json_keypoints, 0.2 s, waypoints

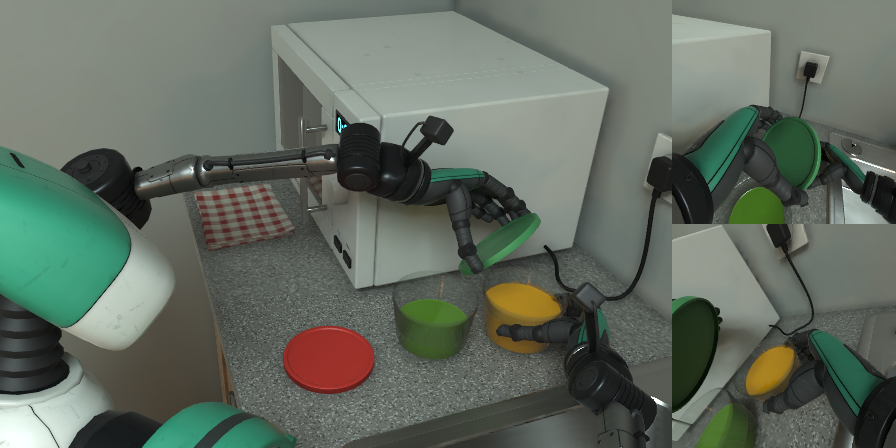R 580 -383 43, 45 79 -42, 87 -49 1, 92, tips 15 -5 124, 22 103 125, 4 100 125, -12 94 122, -28 96 107. L 573 -324 157, -4 -70 -71, -98 15 -10, 96, tips 15 22 117, 21 -109 122, 4 -111 123, -12 -107 121, -28 -103 103. Camera -150 -443 603, 77 38 -52, 45 -89 1
{"right": {"points": [525.4, -477.2, 93.7, 531.0, -355.1, 43.1, 628.0, -410.2, 43.8], "thumb": [15.5, -5.2, 124.3], "index": [21.5, 102.8, 124.6], "middle": [3.9, 99.8, 125.3], "ring": [-12.5, 94.5, 121.7], "little": [-28.1, 95.8, 106.5]}, "left": {"points": [577.6, -240.2, 242.6, 515.9, -315.0, 151.1, 630.0, -333.0, 162.5], "thumb": [15.0, 22.4, 116.5], "index": [21.2, -109.5, 122.0], "middle": [3.9, -111.4, 122.8], "ring": [-12.3, -106.9, 121.2], "little": [-28.0, -103.4, 102.7]}}

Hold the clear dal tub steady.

{"right": {"points": [525.3, -477.5, 93.8, 537.4, -359.1, 43.1, 621.3, -406.7, 43.8], "thumb": [14.8, 1.1, 125.4], "index": [21.0, 97.8, 125.7], "middle": [3.9, 98.7, 125.4], "ring": [-12.5, 94.7, 121.7]}, "left": {"points": [596.1, -252.9, 233.2, 533.8, -331.5, 145.4, 647.2, -351.6, 159.5], "thumb": [14.1, 21.3, 116.9], "index": [21.0, -105.8, 123.3], "middle": [3.9, -109.6, 122.9], "ring": [-11.8, -103.8, 122.0], "little": [-28.1, -103.3, 103.3]}}
